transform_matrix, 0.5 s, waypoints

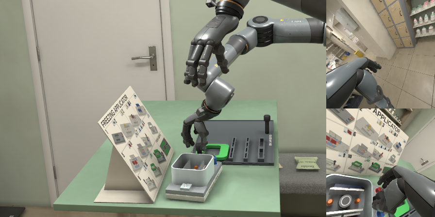R 622 -101 118, 0 0 -100, 66 -75 0, 44, tips 16 15 123, 26 74 125, 6 75 124, -13 40 66. L 601 338 462, 0 0 -100, -71 -70 0, 96, tips 17 13 122, 29 -106 123, 6 -107 125, -18 -107 121. Camera 686 1515 748, 2 -96 -29, -100 0 -7
right matrix: 0.755 0.656 0.004 0.622 0.656 -0.755 -0.001 -0.101 0.002 0.003 -1.000 0.118; gripper: 0.044; thumb: 0.016 0.015 0.123; index: 0.026 0.074 0.125; middle: 0.006 0.075 0.124; ring: -0.013 0.040 0.066
left matrix: 0.705 -0.709 0.000 0.601 -0.709 -0.705 -0.003 0.338 0.001 0.002 -1.000 0.462; gripper: 0.096; thumb: 0.017 0.013 0.122; index: 0.029 -0.106 0.123; middle: 0.006 -0.107 0.125; ring: -0.018 -0.107 0.121

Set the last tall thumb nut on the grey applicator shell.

right matrix: 0.774 0.633 0.001 0.614 0.633 -0.774 -0.001 -0.114 0.000 0.002 -1.000 0.144; gripper: 0.040; thumb: 0.017 0.018 0.123; index: 0.026 0.075 0.124; ring: -0.013 0.041 0.067
left matrix: 0.705 -0.710 0.000 0.603 -0.710 -0.705 -0.001 0.335 0.001 0.001 -1.000 0.462
